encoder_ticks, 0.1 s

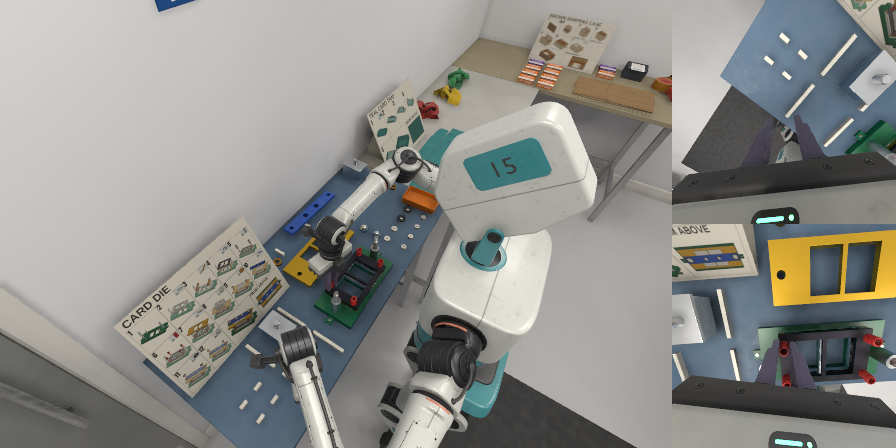R joints 105 -3 -102 80 -72 80 -85, 420 84 969, 0 0 -100, -26 -97 0, 18. L joints 132 90 -118 128 98 -101 83, 311 385 1001, 0 0 -100, 70 -71 0, 38. Torso joints 372. Base. Camera 126 569 1896, 33 -57 -75, -86 -51 2
3246,2010,883,2954,1225,2963,1078,18,3548,3077,705,3503,3165,899,2990,38,372,0,0,2048

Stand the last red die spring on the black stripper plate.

3234,2009,874,2957,1214,2951,1081,0,3548,3077,705,3503,3165,899,2990,38,372,0,0,2048
